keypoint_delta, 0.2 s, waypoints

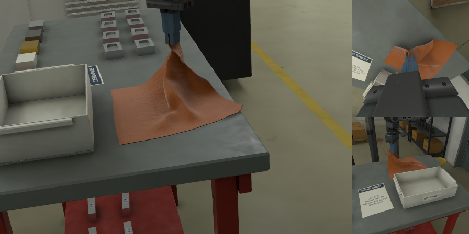R -36 356 1188, 0 100 0, 84 1 -55, 2. Camera 1345, -3 42 91, 100 8 0

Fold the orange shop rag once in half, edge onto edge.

R472511510499500486492500490
